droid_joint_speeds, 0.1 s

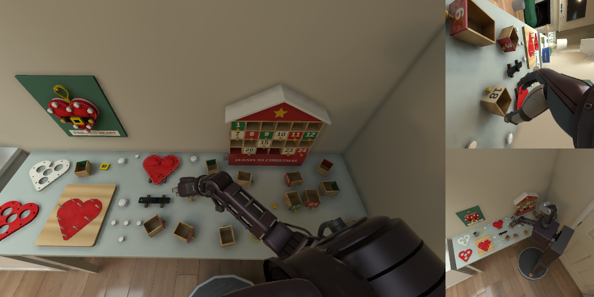R joints 4 14 -20 96 -146 49 105, 476 -70 858, 56 -13 -82, 23 97 0, 60, tips 12 3 105, 20 75 106, 5 76 105, -8 34 56, -18 33 50. Torso joints 806. Base. Head -26 52. Camera 118 -35 1520, 56 -27 -78, -44 -90 0

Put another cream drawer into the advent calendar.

[-0.01, -0.02, -0.03, -0.17, 0.04, -0.15, -0.09, 0.26, 0.000, 0.000, 0.000, 0.000, 0.000, 0.000, 0.000, 0.000, 0.000, 0.000, 0.000, 0.000, 0.000, 0.000, 0.000, 0.000, 0.000, 0.000, 0.00, 0.00, 0.00]
